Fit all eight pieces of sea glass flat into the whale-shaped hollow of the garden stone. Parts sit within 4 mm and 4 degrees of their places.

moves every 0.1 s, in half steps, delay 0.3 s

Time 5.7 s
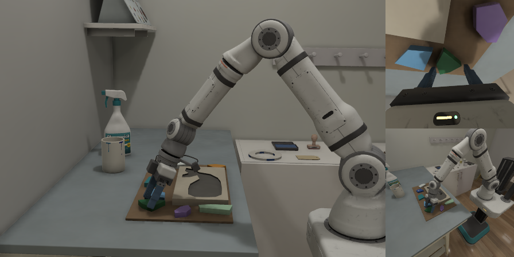C513 R468626540459591490524500403069e550504521

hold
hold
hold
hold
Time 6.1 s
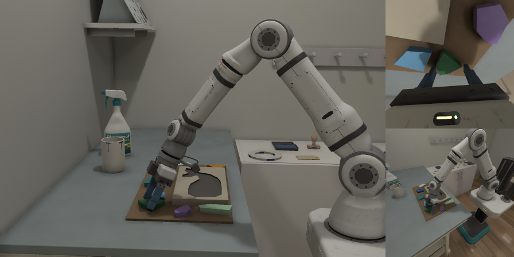C513 R468626540459591490524501403061e550504521

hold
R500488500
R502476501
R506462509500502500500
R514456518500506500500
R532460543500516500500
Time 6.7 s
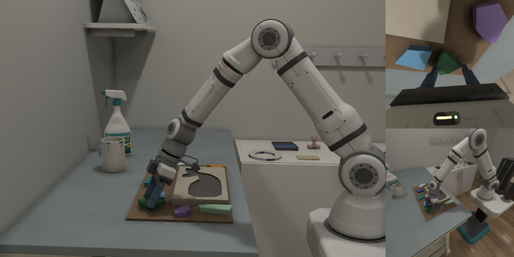C513 R468624540459591490524500403060e552503521

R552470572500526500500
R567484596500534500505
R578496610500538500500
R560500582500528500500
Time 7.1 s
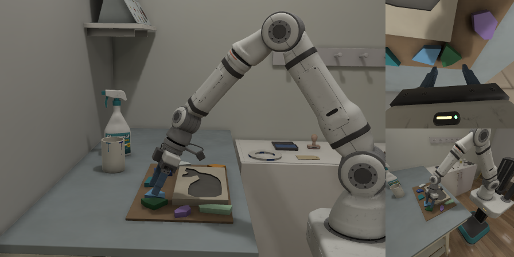C513 R475616549458591495513500401057e560498522

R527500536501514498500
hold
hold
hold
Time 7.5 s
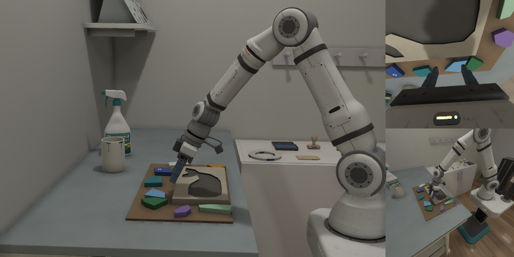C513 R486615565458591503493500400056e566496526

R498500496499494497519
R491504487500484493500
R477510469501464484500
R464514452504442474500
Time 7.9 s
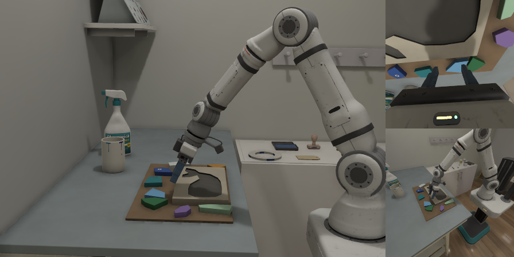C513 R486615565459591502495500400056e566497526

R453518440510422466500
R449520435514412462500
R452518442518418467500
R459516453520432475500
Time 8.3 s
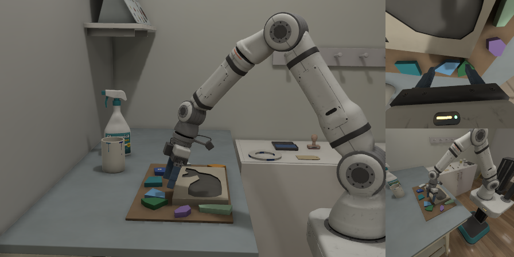C513 R479618556477597492534501406075e556502526

R474508470514454485500
R486504484507476493500
hold
R498500499500498500500
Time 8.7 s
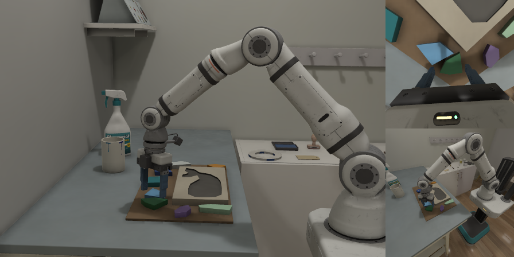C513 R470622545500600499576500435075e543510520

hold
hold
R499508497
R499516497500502500500
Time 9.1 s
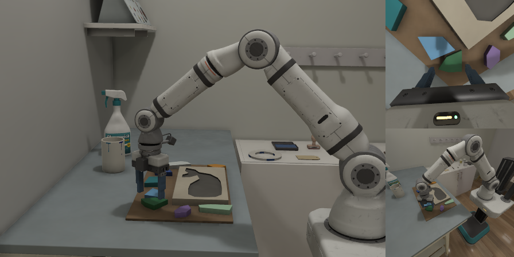C513 R469622545501600500579500438075e542511520

R499524497
R500528500
R500520500
R500510500
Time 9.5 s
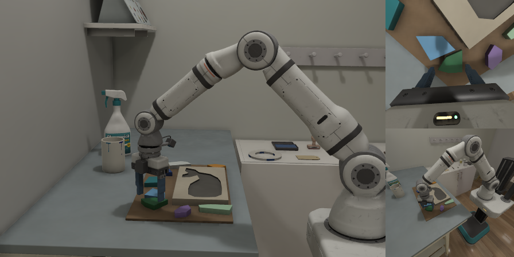C513 R469625544501600500578499438075e541512520

hold
R502502501
R502500501499500502488
hold
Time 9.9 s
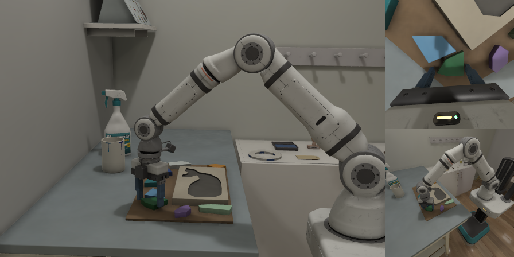C513 R469628544501600500578500438075e540513520

hold
hold
hold
hold
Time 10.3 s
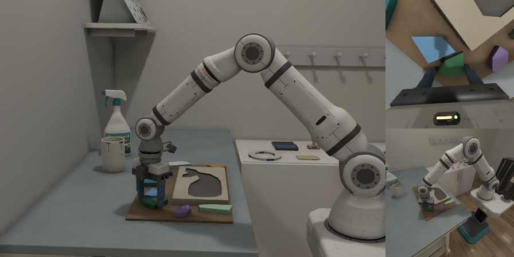C513 R469628545500600500578500438067e540513521

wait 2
R500488500
R500474500
R506462506500502500500
R515456517501506498500
R532460543500516500500
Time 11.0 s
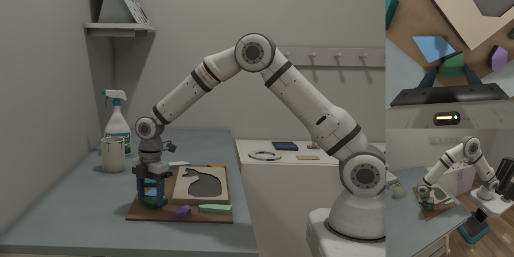C513 R469626545500600500578500437067e541512520

R551468570500526500500
R570482591500532500500
R579494604500536500500
R581500607500540500500
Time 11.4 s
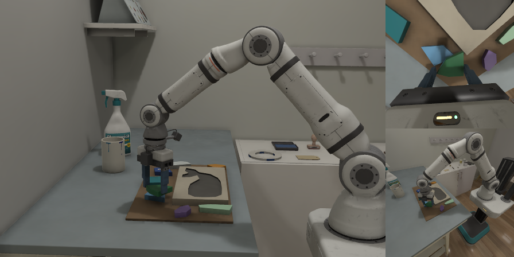C513 R476618553500600500570500429067e547507523

R583500608501540498500
R583500608501538498500
R580504606501538498500
R572508597500534500500
